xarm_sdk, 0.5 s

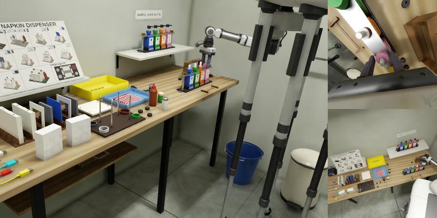R 698 115 135, 0 0 -100, 97 24 0, 43. Base. Camera -1062 1085 581, 86 -34 -38, -33 -94 8
arm.set_servo_cartesian([697.6, 114.8, 134.6, 179.9, 0.0, 103.9])
arm.set_gripper_position(332)
base.move(0.0, 0.0, 0.0)

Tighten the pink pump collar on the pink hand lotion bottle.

arm.set_servo_cartesian([697.5, 114.5, 134.6, 179.9, 0.0, 168.4])
base.move(0.1, -0.1, 0.0)
